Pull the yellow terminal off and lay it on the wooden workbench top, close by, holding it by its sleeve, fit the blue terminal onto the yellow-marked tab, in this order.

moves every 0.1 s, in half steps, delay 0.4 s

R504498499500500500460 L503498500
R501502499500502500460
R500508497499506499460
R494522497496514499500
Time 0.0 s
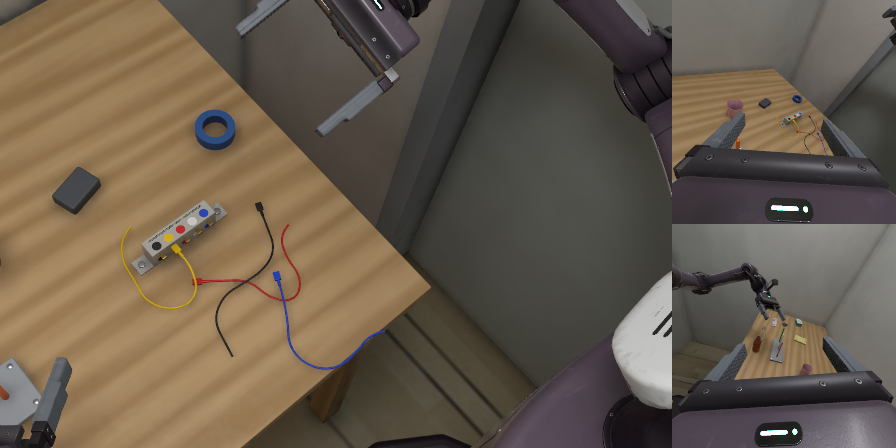C564 R503672365427523436432462563110e616697393 L441710304509537593597477500110e488714195

R489534494493524496460
R486542492492530494460
R483546489492532494460
R482552490492534494460
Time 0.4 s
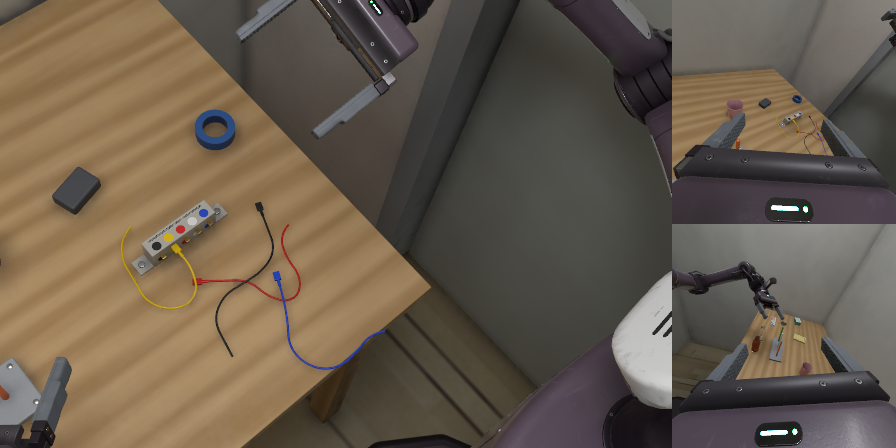C564 R503673364425524438434463565099e616698393 L441710304509537593597477500110e488714196

R483552492490536493500
R484552490490536493500
R484552490492534494500
R483552492492534494500
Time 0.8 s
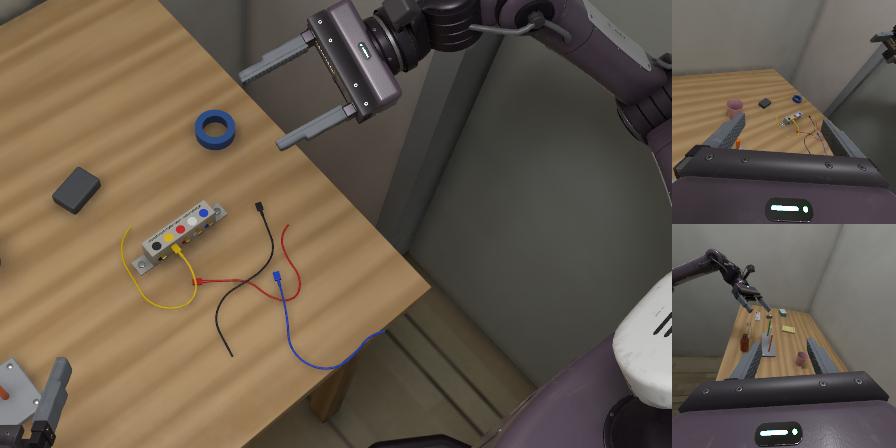C564 R498683362414524455450470581057e621707391 L441710304509537593597477500110e488714196

R484552493492534492500
R486552492492536492500
R487552490492536494500
R486552492492534494500
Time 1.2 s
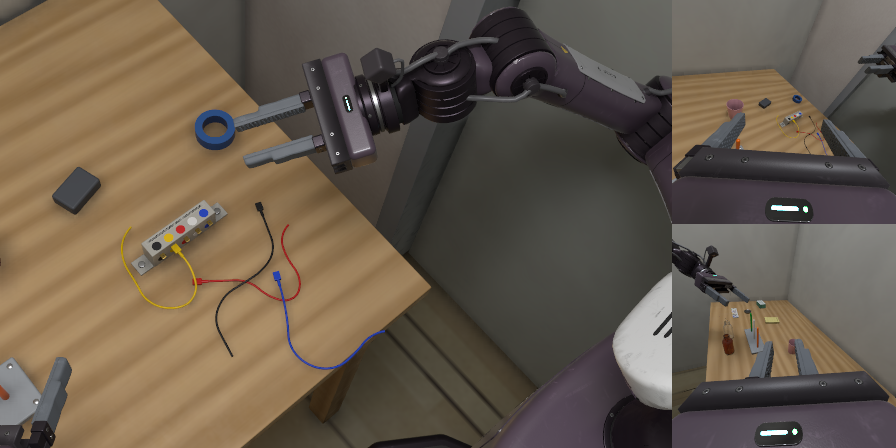C564 R494696360406526478472479594030e623714389 L441710304509537593597477500110e488714196

R486554492490534493500
R487552493490536493500
R489552492493536493500
R489552492493534493500
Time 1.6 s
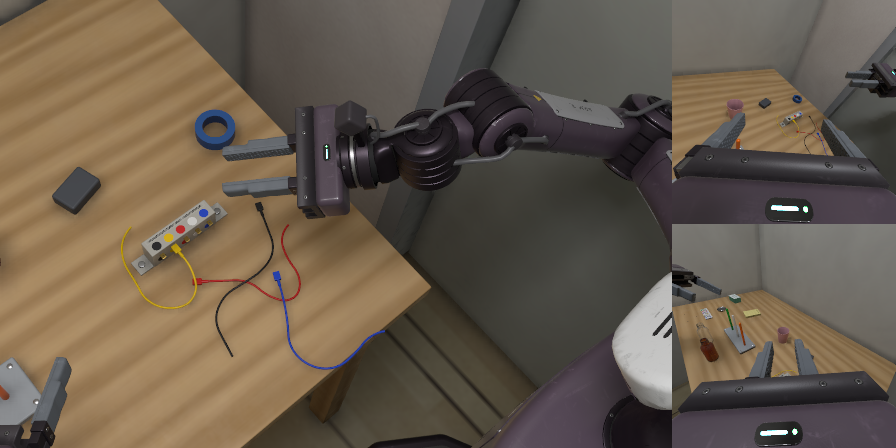C564 R490708358405531502497486599030e619720386 L441710304509537593597477500110e488714196

R489554492490534493500
R490554493490536493500
R490554496493536493500
R490556499493532493500
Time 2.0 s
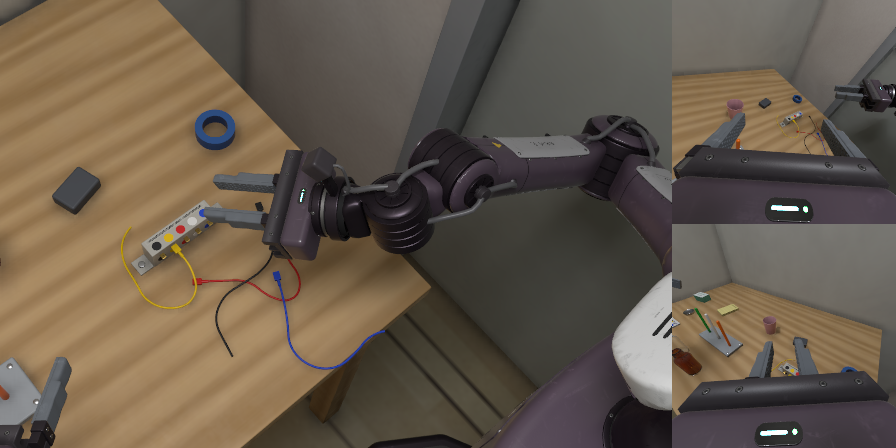C564 R486720356410537524523492597030e611726382 L441710304509537593597477500110e488714196

R489562500492528494486
R486570503493526496500
R483576506494524497500
R480580508494522497500
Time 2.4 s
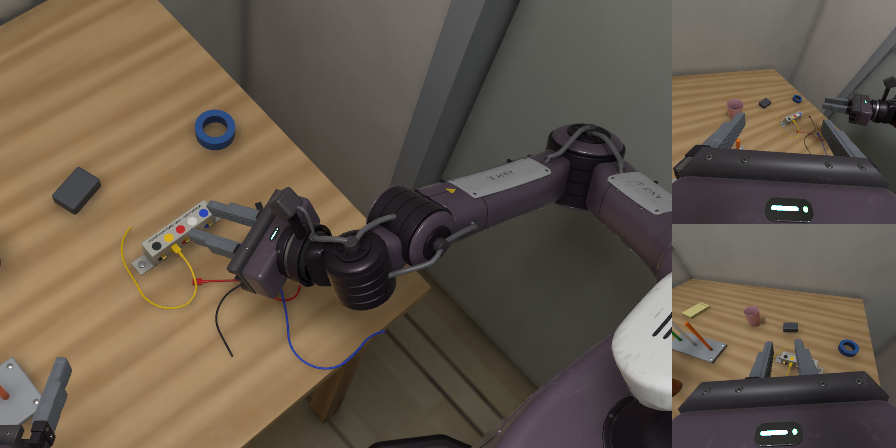C564 R484731355420544542545497589030e601727379 L441710304509537593597477500110e488714196

R480580511494520494500
R486570511496516496500
R490554507496512499500
R493536507496508499500
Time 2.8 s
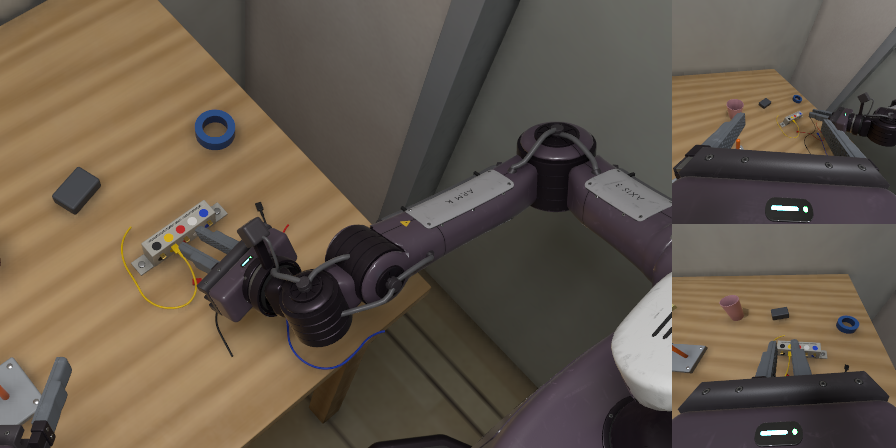C564 R479749356434549556564499577016e591724377 L441710304509537593597477500110e488714196

R496520504499504499500
R500508503500502500500
hold
hold
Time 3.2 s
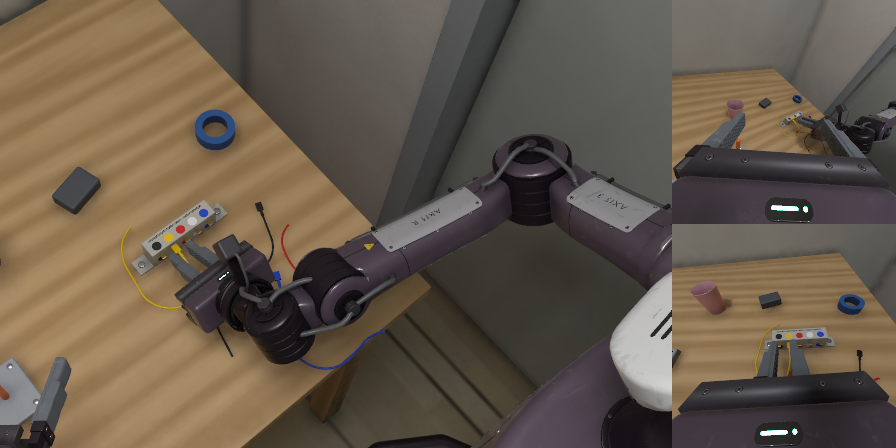C564 R475764359442553562573500569016e584725372 L441710304509537593597477500110e488714196

hold
hold
hold
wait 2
R506496500
